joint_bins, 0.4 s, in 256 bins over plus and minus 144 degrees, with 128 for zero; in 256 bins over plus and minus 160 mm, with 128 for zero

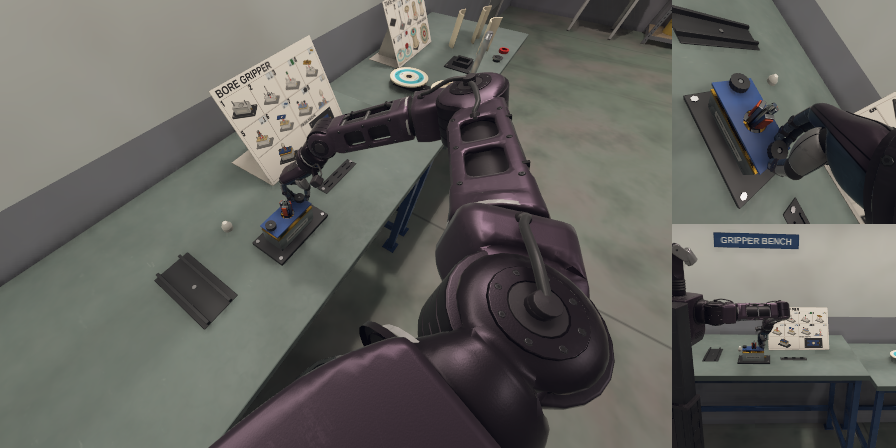R joints 88 56 -114 93 91 -34 -7, 517 -225 99, -8 -7 -99, 74 66 -11, 22, tips 12 19 104, 20 54 106, 5 54 106, -8 34 55, -18 33 50. Torso joints 758. Base. Camera 108 -44 617, 45 -33 -83, -60 -80 0

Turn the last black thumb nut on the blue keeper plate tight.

122 128 136 136 95 111 186 17 129 137 125 128 124 126 128 123 126 128 128 125 129 128 126 129 128 128 128
